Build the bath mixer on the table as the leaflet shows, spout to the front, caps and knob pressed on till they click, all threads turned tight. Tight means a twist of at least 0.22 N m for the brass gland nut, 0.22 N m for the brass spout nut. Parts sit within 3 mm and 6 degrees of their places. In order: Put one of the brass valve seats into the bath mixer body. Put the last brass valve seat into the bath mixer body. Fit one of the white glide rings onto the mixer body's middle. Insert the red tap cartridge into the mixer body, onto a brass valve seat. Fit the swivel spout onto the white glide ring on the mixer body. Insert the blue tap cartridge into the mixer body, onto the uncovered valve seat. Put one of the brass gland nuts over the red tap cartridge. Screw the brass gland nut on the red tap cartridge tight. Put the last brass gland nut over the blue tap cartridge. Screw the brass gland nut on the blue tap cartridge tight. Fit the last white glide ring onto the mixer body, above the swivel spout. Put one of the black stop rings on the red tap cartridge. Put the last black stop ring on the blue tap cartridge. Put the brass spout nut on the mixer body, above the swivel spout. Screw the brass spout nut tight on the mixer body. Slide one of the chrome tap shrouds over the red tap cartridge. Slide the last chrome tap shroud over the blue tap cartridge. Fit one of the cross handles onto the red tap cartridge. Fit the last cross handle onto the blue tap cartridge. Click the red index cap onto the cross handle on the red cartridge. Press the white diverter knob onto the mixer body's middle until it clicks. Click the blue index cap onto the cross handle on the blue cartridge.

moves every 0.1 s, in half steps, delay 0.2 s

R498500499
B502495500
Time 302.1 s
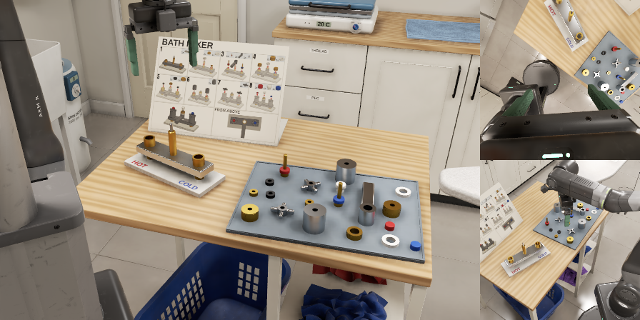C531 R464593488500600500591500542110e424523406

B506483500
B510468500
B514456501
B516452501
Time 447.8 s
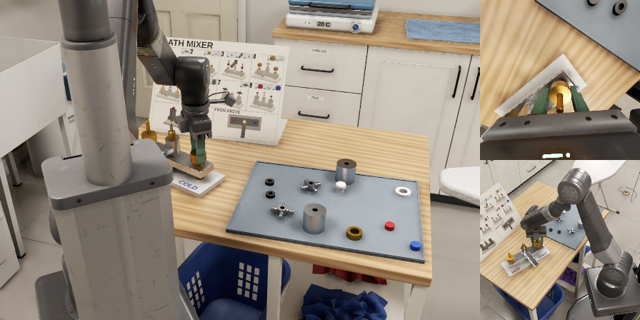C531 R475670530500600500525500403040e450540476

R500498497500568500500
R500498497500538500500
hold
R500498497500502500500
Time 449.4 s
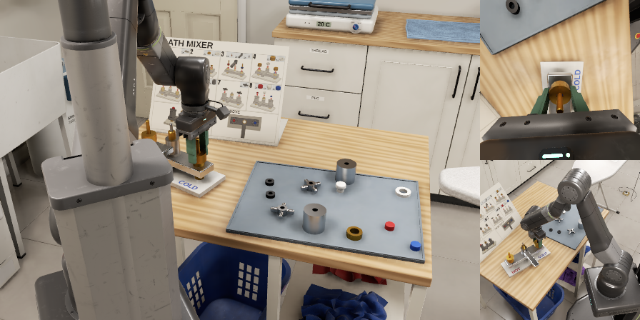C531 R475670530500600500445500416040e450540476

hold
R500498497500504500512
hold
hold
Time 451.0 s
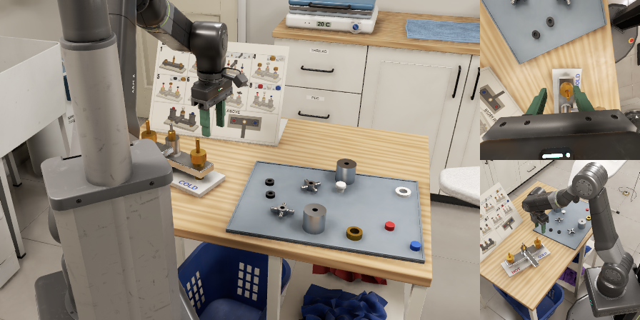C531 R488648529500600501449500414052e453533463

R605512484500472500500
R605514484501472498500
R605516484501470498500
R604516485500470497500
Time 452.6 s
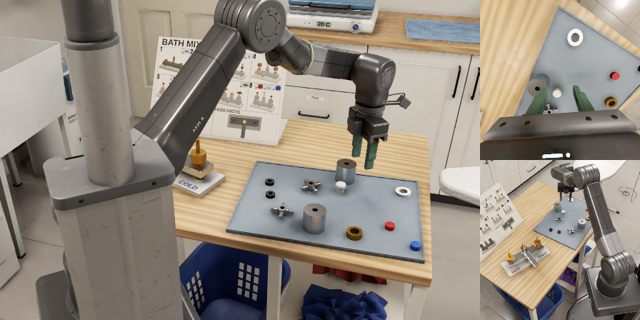C531 R581666517500600500533500406052e506565475

R590540486500478497500
R577540489500486497500
R548536493501494498500
R518532497
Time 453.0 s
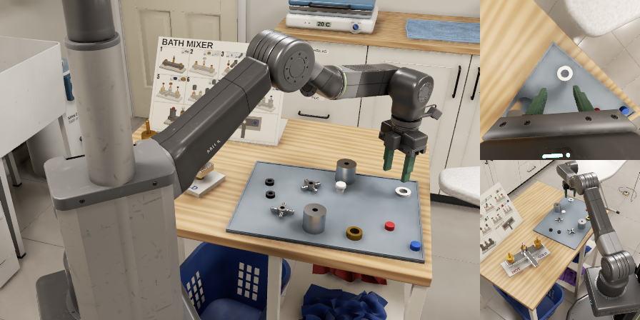C531 R602674514500600500549500413052e520584476

R503516500
hold
R498500499
hold
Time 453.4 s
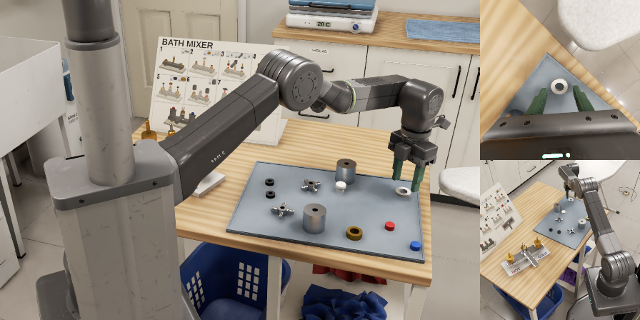C531 R606679513500600500551500414052e525594476

hold
hold
R497498500
R496498502
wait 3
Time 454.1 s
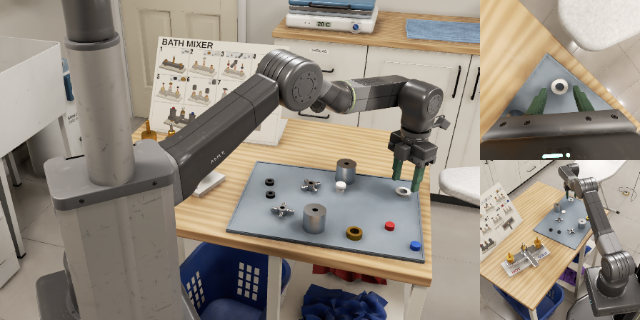C531 R606679513500600500551500414052e525594476

R497512500
R497524500
R497528500
R498522499
R497514497
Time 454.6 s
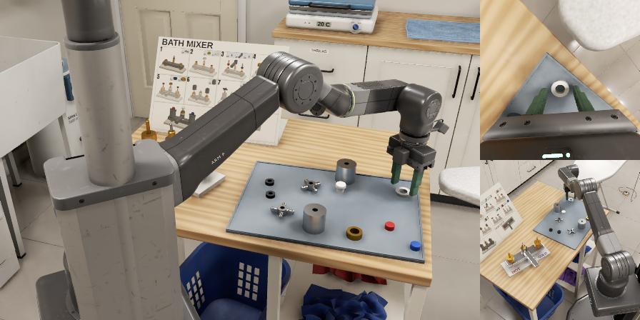C531 R606683514500600500551500414052e525595477

hold
hold
hold
R497498500500498500474
hold
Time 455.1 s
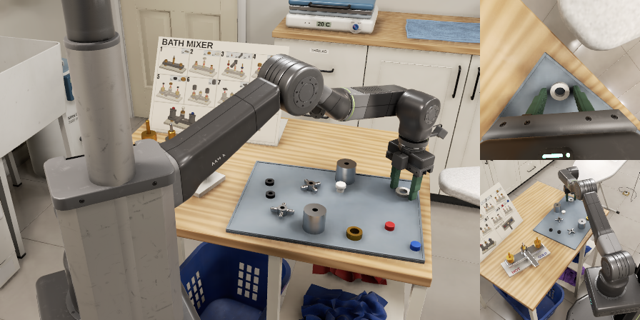C531 R606686513500600500551500414052e526597477

hold
R498498499
hold
hold
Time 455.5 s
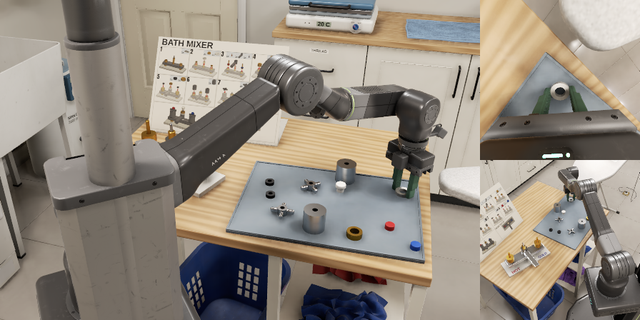C531 R606686514500600500551500414034e526597477

R497494500
R493478502
R482460503
R454448508500496500500
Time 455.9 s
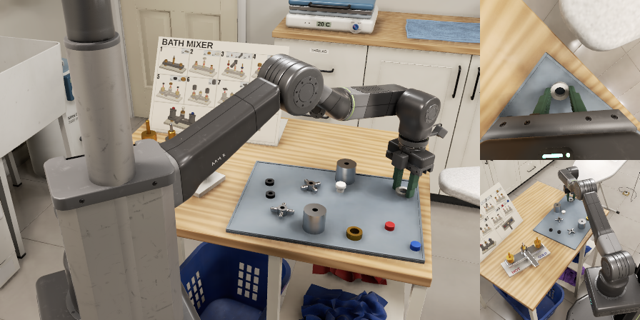C531 R606685514500600500551500414034e526597477

R425446515500492500500
R406448518498492499500
R400454520500492500500
R397458521499492502500
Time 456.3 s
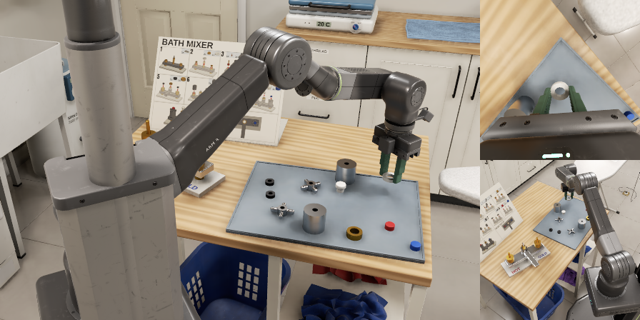C531 R594674516500600500554500416034e519583477

R394460521499492502500
R394462521500492500500
R394464521500492500500
R394468521499492502500
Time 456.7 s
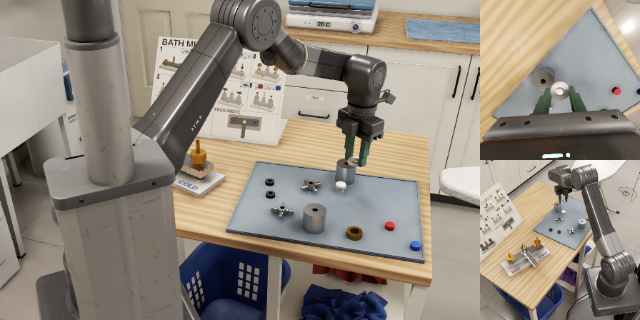C531 R572666521500600500559500420034e504565477

R394468521500492503500
R394468521502492501500
R392470520500492500500
R391472521500492500500
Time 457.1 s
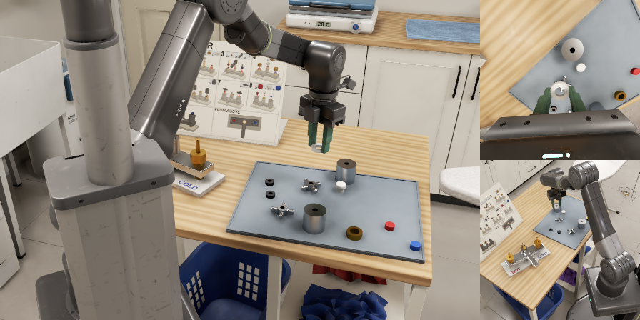C531 R549659526500600500564500423034e489553476

R392472520500490500500
R392472520499490502500
R392474520500492503500
R392476520502492501500
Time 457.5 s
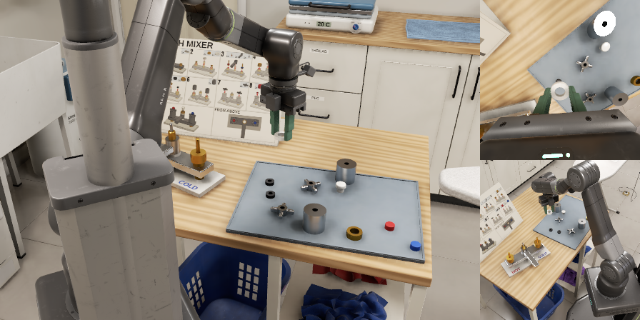C531 R525653530501600500569499428034e475544473

R392476520500492500500
R391478521500492500500
R390480520502492501500
R391480518500492503500
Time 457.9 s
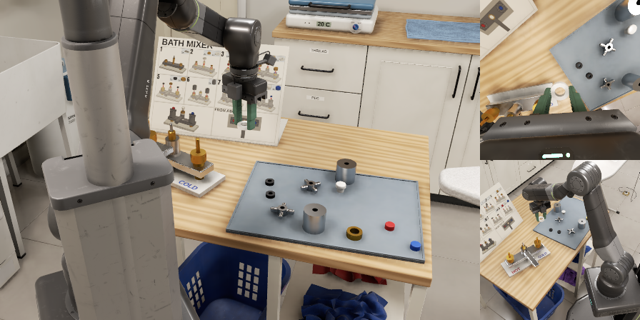C531 R502648535501600500574499432034e462538470

R391482518499492502500
R391486518500492500500
R391490518500492500500
R398498516502492501500
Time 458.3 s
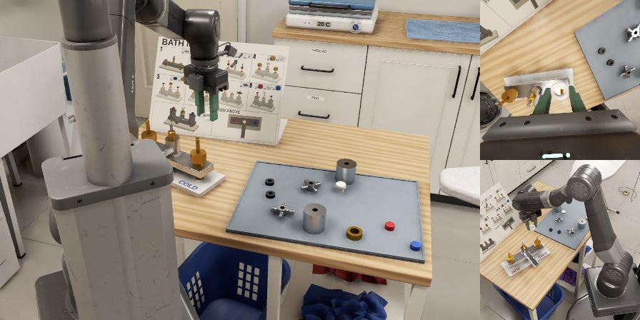C531 R478644540500600500577499437034e451535468

R413508513502494501500
R447520508
R477526502
R494518501
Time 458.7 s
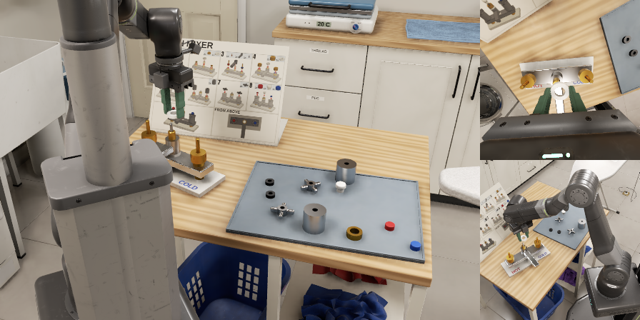C531 R458645543501600500580500441034e442534468

hold
R500498497
hold
hold
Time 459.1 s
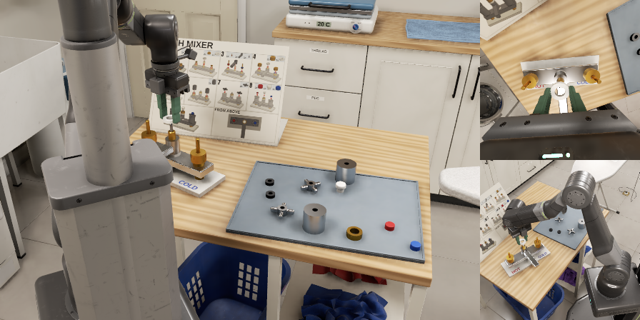C531 R456648544500600500580500441034e441536470

hold
R501498496
hold
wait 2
R500514497
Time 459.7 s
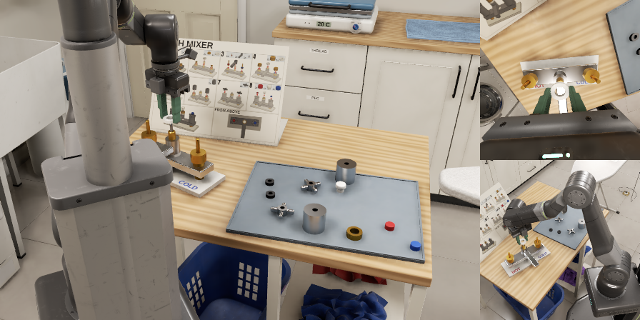C531 R457648544500600500580500441034e441536469

R500528497
R500530497
R501524498
R500522497
R500518497
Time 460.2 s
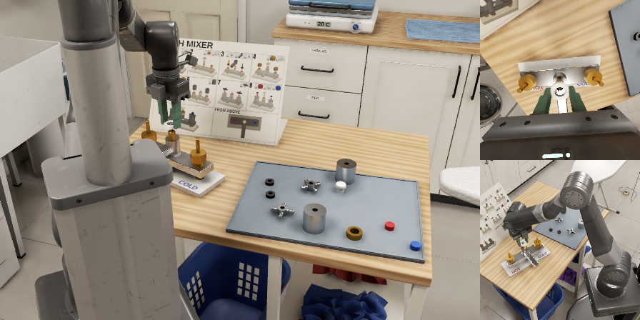C531 R457653544500600500580500441034e441537472

R500510497
hold
hold
hold
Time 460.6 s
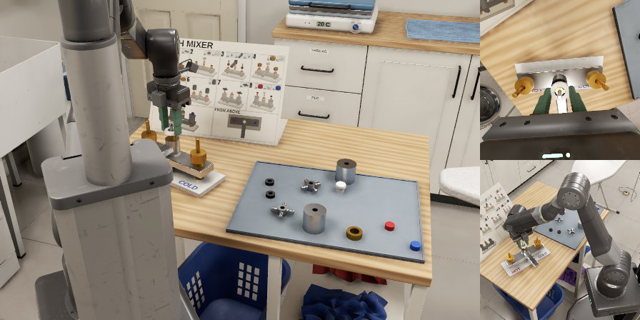C531 R457657544500600500580500441034e441538474

R500508497
R500518497
R500520497
R500516497
hold
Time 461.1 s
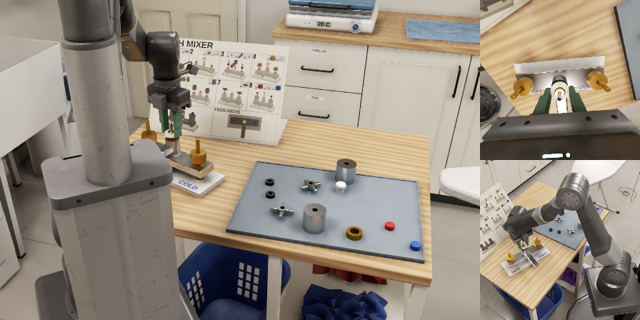C531 R457659544500600500580500441034e441539476

hold
hold
R500500497500500500512
hold
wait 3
